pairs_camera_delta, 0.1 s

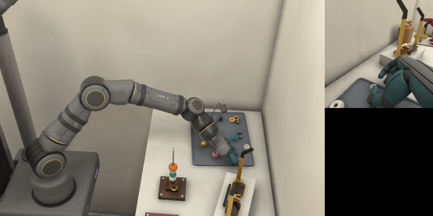R 243 163 1328, 69 55 47, 8 58 -81, 11, tips 14 23 91, 14 57 92, 5 36 62. Base. Camera 1824, 0 -76 -65

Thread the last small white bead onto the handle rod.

position x=+4 y=+0 z=+1 rotation rx=+0.5 ry=-2.3 rz=+2.7 grip=+3 thumb thumb_x=+0 thumb_y=-2 thumb_z=+0 index index_x=-1 index_y=+2 index_z=+0 middle middle_x=-1 middle_y=+0 middle_z=+0 | base forward=+0 left=+0 turn_left=+0.0
